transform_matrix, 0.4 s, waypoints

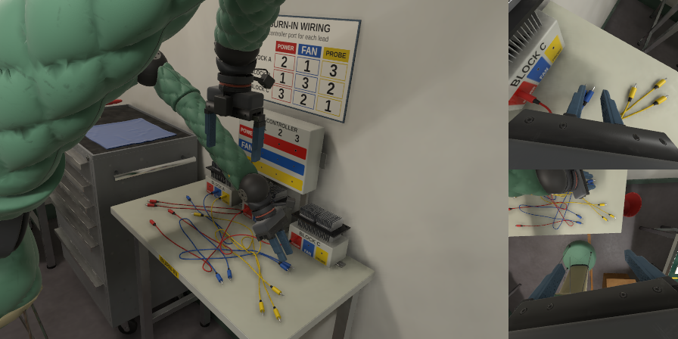R 530 -233 1220, 0 0 -100, 20 -98 0, 110. L 747 -229 855, 17 -55 -82, -96 -29 0, 29. Base. Camera 69 -782 1476, 64 66 -39, 74 -67 6
right matrix: 0.980 0.201 0.001 0.530 0.201 -0.980 0.002 -0.233 0.001 -0.001 -1.000 1.220; gripper: 0.110
left matrix: 0.236 -0.957 0.167 0.747 -0.786 -0.289 -0.546 -0.229 0.571 -0.003 -0.821 0.855; gripper: 0.029
base: 0.000 0.000 0.000

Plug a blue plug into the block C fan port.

right matrix: 0.980 0.201 0.001 0.530 0.201 -0.980 0.002 -0.233 0.001 -0.002 -1.000 1.220
left matrix: 0.190 -0.973 0.129 0.744 -0.797 -0.230 -0.558 -0.236 0.573 0.003 -0.820 0.849
base: 0.000 0.000 0.001
